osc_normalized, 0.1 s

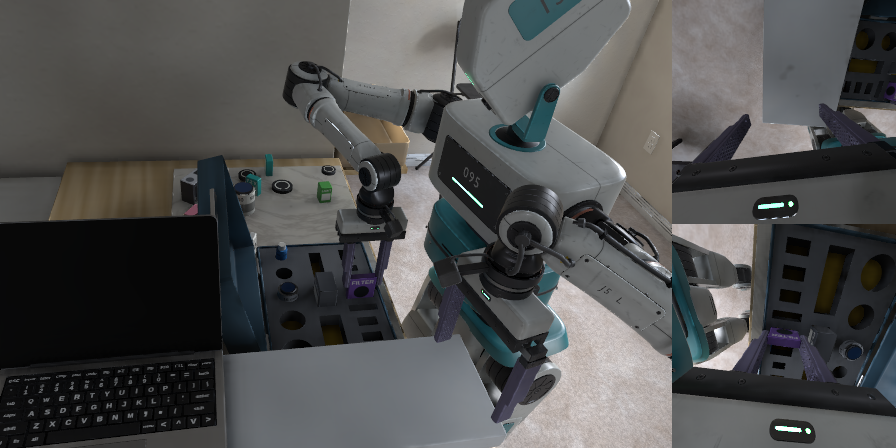R 304 -61 963, 0 1 -100, 98 -22 0, 57. L 350 320 1147, 0 0 -100, 0 -100 0, 128. Base. Camera 770 664 1749, -38 -70 -61, -91 40 10

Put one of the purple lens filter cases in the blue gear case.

[0.000, 0.000, -0.015, 0.000, 0.000, 0.000, 0.27, 0.000, 0.000, 0.000, 0.000, 0.000, 0.000, -1.00, 0.000, 0.000, 0.000]
